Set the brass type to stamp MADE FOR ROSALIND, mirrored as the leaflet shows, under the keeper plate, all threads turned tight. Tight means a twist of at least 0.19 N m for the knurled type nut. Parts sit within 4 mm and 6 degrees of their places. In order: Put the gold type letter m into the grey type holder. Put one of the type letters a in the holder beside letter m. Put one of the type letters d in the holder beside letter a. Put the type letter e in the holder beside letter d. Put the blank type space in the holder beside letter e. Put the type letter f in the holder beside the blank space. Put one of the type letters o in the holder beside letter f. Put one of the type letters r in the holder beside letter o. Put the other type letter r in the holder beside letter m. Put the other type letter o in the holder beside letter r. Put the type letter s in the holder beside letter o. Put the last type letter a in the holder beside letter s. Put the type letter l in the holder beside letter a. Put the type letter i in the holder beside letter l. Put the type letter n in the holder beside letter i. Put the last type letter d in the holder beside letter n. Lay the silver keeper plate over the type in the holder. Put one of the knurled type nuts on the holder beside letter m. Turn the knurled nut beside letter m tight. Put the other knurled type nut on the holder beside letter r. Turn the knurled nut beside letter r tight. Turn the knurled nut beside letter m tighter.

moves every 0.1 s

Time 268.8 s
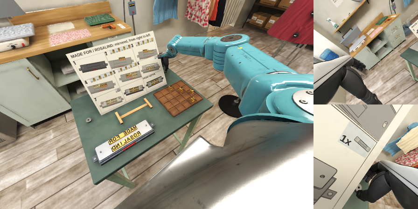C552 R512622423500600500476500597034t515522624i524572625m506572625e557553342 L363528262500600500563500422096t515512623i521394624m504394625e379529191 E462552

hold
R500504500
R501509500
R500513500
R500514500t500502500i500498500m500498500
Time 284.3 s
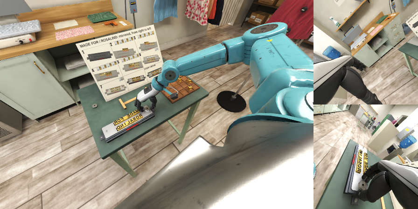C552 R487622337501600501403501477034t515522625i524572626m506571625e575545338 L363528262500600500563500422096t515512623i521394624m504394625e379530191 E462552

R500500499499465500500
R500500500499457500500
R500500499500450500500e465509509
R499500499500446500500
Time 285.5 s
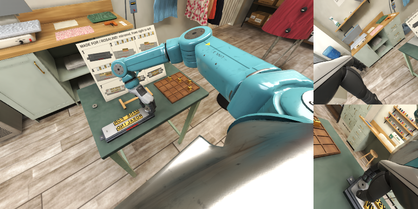C552 R487622336499600499584500445033t515523625i524571626m506570625e528548340 L363528262500600500562500422096t515512623i521394624m504394625e379530190 E462552

R501501500502449500500i500494500m500495500
R500500500501471499500t500505500i500494500m500495500
Rt500504500i500494500m500495500
R500500501500499500500t500504500i500499500m500495500
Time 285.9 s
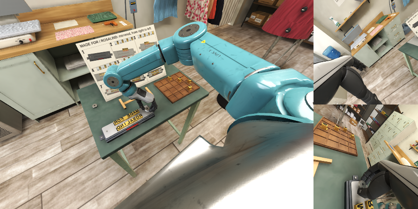C552 R487622336500600500599500489021t515529625i524565626m506564625e525546340 L363528262500600500563500422096t515512623i521394624m504394625e379529191 E462552

Rt500499499m500498500
Rt500505499i500495499
R500500500500504500500t501509497i499493498m500497498
R500500500500517500500t501508498i499495498
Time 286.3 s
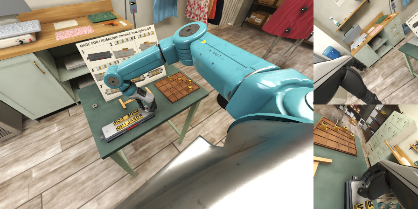C552 R487622336500600499599500488019t515529624i524563626m506563625e525546340 L363528262500600500563500422096t515512623i521394624m504394625e379530191 E462552

R500501500501530500500t501508498i499495498e505503501
R500500500500538500500t501509498m500496499
R500500500500542500500t501510498i499494499
R500500500500543500500
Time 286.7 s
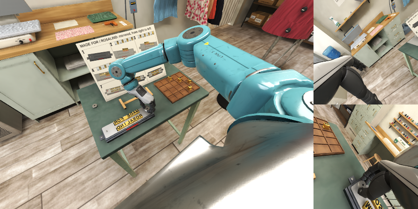C552 R487622336500600500579500439018t515530624i524563625m507563625e529548341 L363528262500600500563500422096t515512623i521394624m504394625e379530191 E462552

R500500500500544500500t502511497m499496498e523503504
R500500500500544500500t502512497i499494498m499495498
R500500500500544500500
R501500500500543501500i499493498e535500503
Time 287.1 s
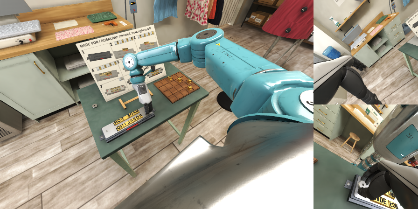C552 R487622337500600501525500403018t515530624i524563625m506562625e540550342 L363528262500600500563500422096t515512623i521394624m504394625e379530190 E462552

R501500500500543501500
R500500500500544500500t503514496
R500500500500544500500m500495498e539496497
R500500499500544501500
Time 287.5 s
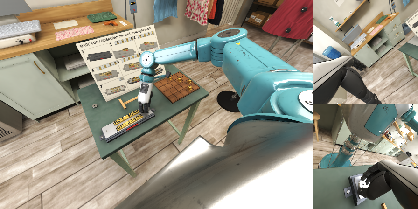C552 R487622337501600501460501408018t515530624i524563626m506562625e556549342 L363528262500600500562500422096t515512623i521394624m504394625e379530190 E462552

R501500499500544501500
R501500499499544500500e532491493
R500500500500542500500
R500500499500537500500
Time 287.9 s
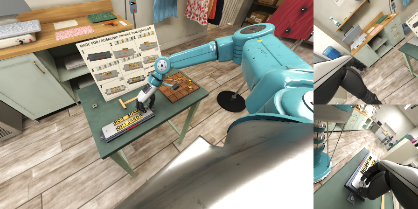C552 R487622337501600501413501452017t515530624i524563626m506562625e571545340 L363528262500600500563500422096t515512623i521394624m504394625e379530190 E462552

R500500499500532501500
R500500499500530501500
R500500499500529500500
R500501499500529500500
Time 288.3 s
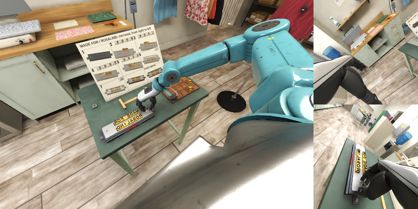C552 R487622337500600500400500496017t515530624i524562626m506562625e576543338 L363528262500600500563500422096t515512623i521394624m504394625e379530190 E462552

R500501499500531500500
R500500499500535499500
R500501499500539499500
R499500500501543500500
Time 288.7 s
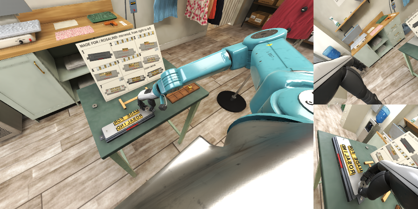C552 R487622336501600499411501545017t514530624i524563626m506563625e577549337 L363528262500600500563500422096t515512623i521394624m504394625e379530190 E462552

R499500500501544500500
R499500500501544500500e466516508
R499500500501545500500
R499500500501545499500
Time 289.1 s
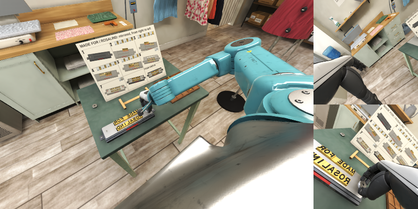C552 R487622337499600499458501591017t514530624i524562626m506563625e565556340 L363528262500600500563500422096t515512623i521394624m504394625e379530191 E462552

R499500500501544499500e457516504
R499500500501539499500
R499500500500532499500
R499500500500519499500
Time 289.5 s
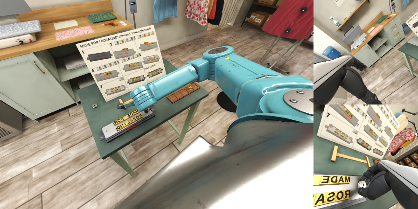C552 R487622337499600499513501599017t515530624i524563626m506563625e550562340 L363528262500600500563500422096t515512623i521394624m504394625e379530191 E462552

hold
hold
Rt504512497i498493498
R499500500500497499500t502506499i499497499m500497499
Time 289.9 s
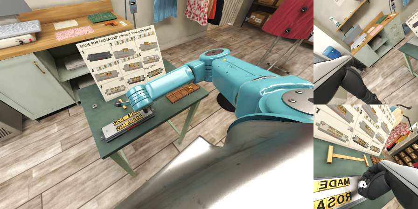C552 R487622337499600500519501598017t515530624i524563626m506563625e549563340 L363528262500600500563500422096t515512623i521394624m504394625e379530190 E462552

R499500500500491499500t499500500i501500500m500501500
R500500500500472500500t500499500i501501500e523486503
R500500501500453500500t500499500i500502500m500502500
R501500500500444500500t500498500i499502500m500502500
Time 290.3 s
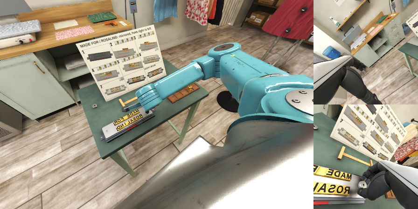C552 R487622337500600499480501598021t515528625i525564626m506565625e558558341 L363528262500600500563500422096t515512623i521394624m504394625e379530191 E462552

R501500500500443500500t499497500i500503500m500503500
R500500500500445500500t500494500i500507500m500506500e542479491
R500500500500448500500
R500499501500455501500e518481495
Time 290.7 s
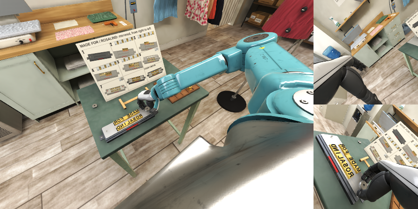C552 R487622336501600500415501552032t515523625i524570626m506570625e575550338 L363528262500600500563500422096t515512623i521394624m504394625e379530191 E462552

R501500502500463501500m501501500
R501500502500467500500
R500500501500469500500e492483504
R499499501500471500500
